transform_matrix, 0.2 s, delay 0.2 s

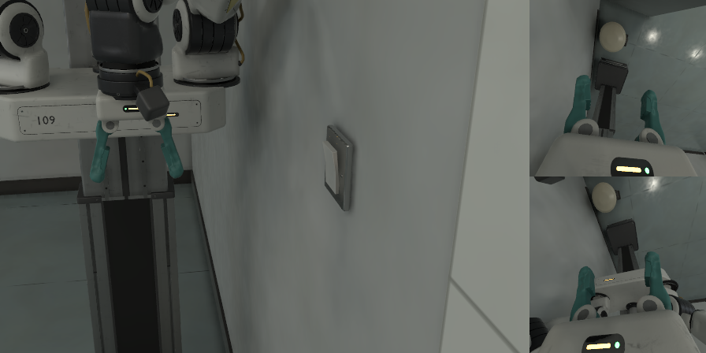R 402 -27 1401, 0 0 -100, 0 -100 0, 72. L 570 49 1214, 0 0 -100, 0 -100 0, 72. Camera 1246 69 1463, -92 17 -36, 18 98 1
right matrix: 1.000 0.000 0.001 0.402 0.000 -1.000 0.000 -0.027 0.001 0.000 -1.000 1.401; gripper: 0.072
left matrix: 1.000 0.000 0.000 0.570 0.000 -1.000 0.000 0.049 0.000 0.000 -1.000 1.214; gripper: 0.072

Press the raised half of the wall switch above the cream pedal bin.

right matrix: 1.000 0.000 0.001 0.403 0.000 -1.000 0.000 -0.027 0.001 0.000 -1.000 1.401
left matrix: 1.000 0.000 -0.005 0.568 0.001 -0.997 0.073 0.060 -0.005 -0.073 -0.997 1.212; gripper: 0.032
